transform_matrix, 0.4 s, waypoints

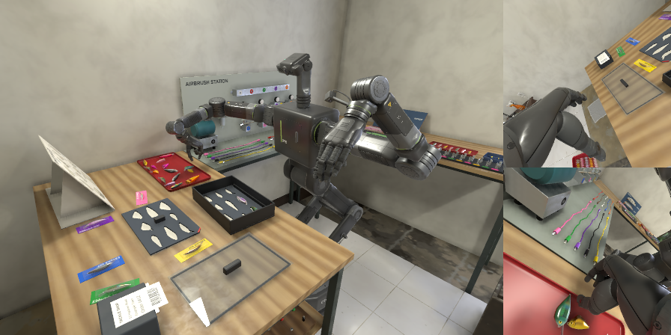R 414 -417 62, 0 0 -100, -99 -12 0, 16, tips 15 25 125, 15 69 125, 6 44 74, -10 40 66, -21 39 59. L 350 490 330, 0 0 -100, -98 -17 0, 96, tips 15 12 123, 21 -106 124, 4 -106 125, -13 -107 122, -28 -104 102. Base. Camera 873 938 625, -47 -78 -41, -85 52 0
right matrix: 0.124 -0.992 -0.001 0.414 -0.992 -0.124 -0.001 -0.417 0.001 0.001 -1.000 0.062; gripper: 0.016; thumb: 0.015 0.025 0.125; index: 0.015 0.069 0.125; middle: 0.006 0.044 0.074; ring: -0.010 0.040 0.066; little: -0.021 0.039 0.059
left matrix: 0.173 -0.985 0.002 0.350 -0.985 -0.173 0.000 0.490 0.001 -0.001 -1.000 0.330; gripper: 0.096; thumb: 0.015 0.012 0.123; index: 0.021 -0.106 0.124; middle: 0.004 -0.106 0.125; ring: -0.013 -0.107 0.122; little: -0.028 -0.104 0.102
base: 0.000 0.000 0.000

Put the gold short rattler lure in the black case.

right matrix: 0.124 -0.992 -0.002 0.415 -0.992 -0.124 -0.002 -0.416 0.002 0.002 -1.000 0.062; index: 0.016 0.069 0.125
left matrix: 0.173 -0.985 0.002 0.351 -0.985 -0.173 -0.002 0.491 0.003 -0.002 -1.000 0.330
base: 0.002 0.002 0.133
